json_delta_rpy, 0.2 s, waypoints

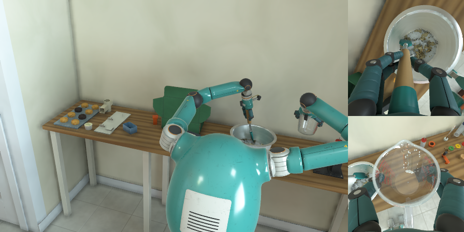R 485 -366 321, 68 -19 -71, -27 -96 0, 94, tips 0 -56 146, 12 57 147, -12 54 147. L 607 -59 218, 28 -18 -94, -84 -52 -15, 11, tips 0 15 145, 12 -14 146, -12 -13 146. Base. Camera -1079 -153 1027, 85 28 -45, 33 -94 3

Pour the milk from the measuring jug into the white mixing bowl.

{"right": {"position": {"x": -0.6, "y": 0.4, "z": 1.7}, "grip": 0.63, "thumb": {"thumb_x": 0.0, "thumb_y": 35.5, "thumb_z": -3.8}, "index": {"index_x": 0.0, "index_y": -28.9, "index_z": -0.9}, "middle": {"middle_x": 0.0, "middle_y": -29.0, "middle_z": -2.0}}, "left": {"position": {"x": -6.6, "y": 27.4, "z": 1.6}, "rotation": {"roll": -4.5, "pitch": 6.0, "yaw": 20.3}, "grip": 0.00, "thumb": {"thumb_x": 0.0, "thumb_y": -30.0, "thumb_z": -17.1}, "index": {"index_x": 0.0, "index_y": 29.5, "index_z": -17.7}, "middle": {"middle_x": 0.0, "middle_y": 22.3, "middle_z": -10.5}}, "base": {"forward": 0.1, "left": 0.0, "turn_left": 0.0}}
